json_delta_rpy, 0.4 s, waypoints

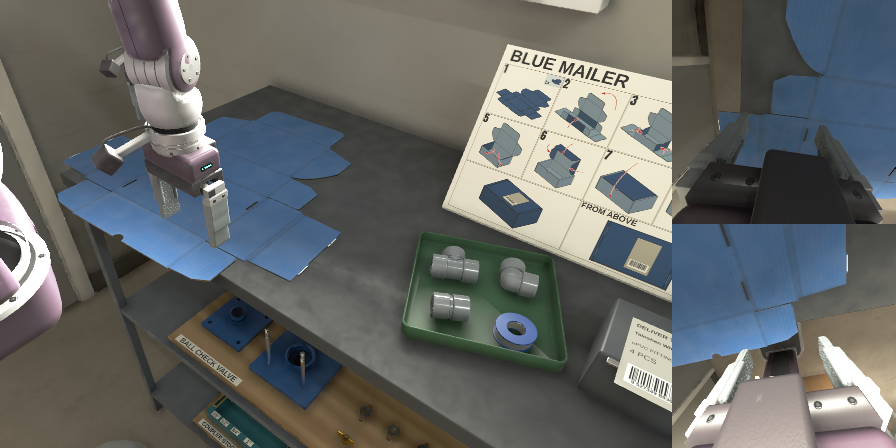R 335 -102 95, 0 0 -100, 0 -100 0, 94. L 533 243 71, 0 0 -100, 0 -100 0, 94. Base. Camera 27 -558 505, 65 45 -62, 59 -80 4

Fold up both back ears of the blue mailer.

{"right": {"position": {"x": 18.1, "y": 2.8, "z": -8.6}, "grip": 0.57}, "left": {"position": {"x": -19.5, "y": -5.1, "z": -4.4}, "grip": 0.57}, "base": {"forward": -0.1, "left": -0.4, "turn_left": 0.0}}
